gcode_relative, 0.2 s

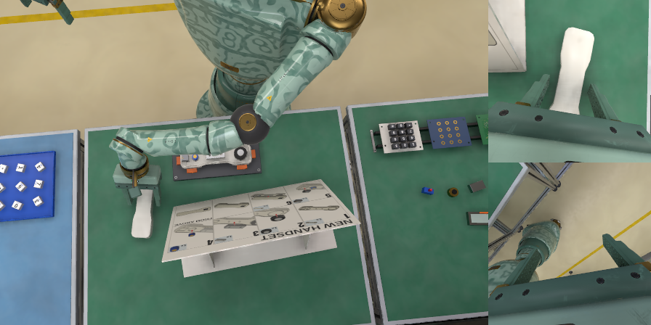R 296 -414 258, 0 0 -100, 0 -100 0, 110. L 604 -48 23, 46 19 -87, 37 -93 -1, 68. Base. Camera 639 271 1100, -22 -10 -97, -42 91 0

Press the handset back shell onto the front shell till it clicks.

T2 G91 G1 X-0.3 Y-0.2 Z0.3 A0.0 B0.0 C0.0 S33.7
